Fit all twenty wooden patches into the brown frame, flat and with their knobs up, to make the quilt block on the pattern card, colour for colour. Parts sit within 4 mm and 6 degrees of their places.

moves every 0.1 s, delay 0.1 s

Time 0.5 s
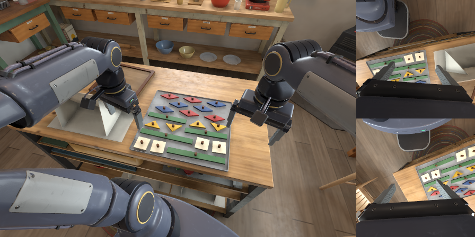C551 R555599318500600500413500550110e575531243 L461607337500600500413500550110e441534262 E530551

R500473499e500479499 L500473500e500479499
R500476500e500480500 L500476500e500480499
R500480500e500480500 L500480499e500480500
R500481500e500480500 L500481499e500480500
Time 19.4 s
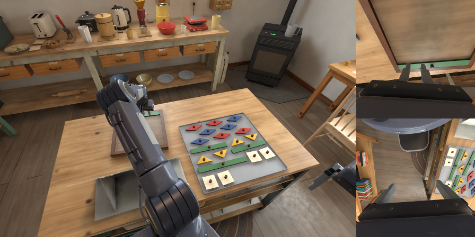C546 R594602278500600500452500588110e572532203 L461677428500595530400500501027e460575347 E562546

L545500468496497500500
L545499468496497500500
L544500467496496500500
L544500468496496499500
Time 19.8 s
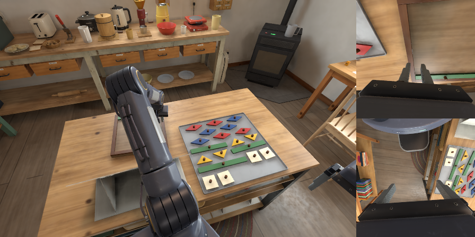C546 R594601278500600500452500588110e571532203 L481677414498597525400499496027e471565346 E562546

L544499469496497499500
L544499468496497500500
L545500468496497500500e523490498
L544500468495496499500
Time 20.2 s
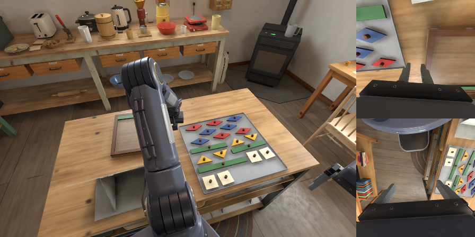C546 R594601278500600500452500588110e571532203 L501677401498598519400500491027e482558345 E562546

L545500467495496499500
L545499467496496499500
L544499469496497500500
L544500469496497499500
